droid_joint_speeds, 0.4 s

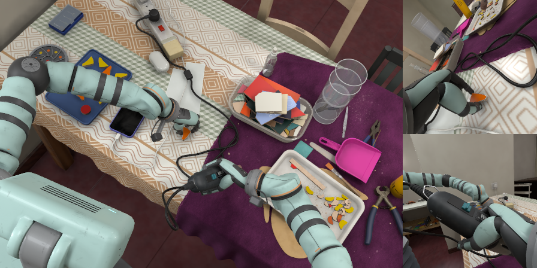R joints 98 56 -102 93 -9 57 115, 446 -25 155, -71 48 -50, 47 87 16, 13, tips 8 15 106, 16 45 102, 4 34 92. L joints 80 56 -82 95 75 -43 40, 585 126 11, 0 0 -100, -78 63 0, 12, tips 13 -21 104, 13 -56 105, 5 -37 57. Torso joints 171. Base. Camera 126 -202 1155, 38 23 -90, 63 -77 7

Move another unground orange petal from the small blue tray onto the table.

[0.00, 0.00, 0.00, 0.00, 0.00, 0.00, 0.00, 1.00, 0.000, 0.000, 0.000, 0.000, 0.000, 0.000, 0.000, 0.000, 0.000, 0.00, 0.00, 0.00, 0.00, 0.00, 0.00, 0.00, 0.81, 0.000, 0.002, 0.000, 0.000, -0.005, 0.000, 0.000, -0.001, 0.006, 0.000, 0.000, 0.000, 0.000]
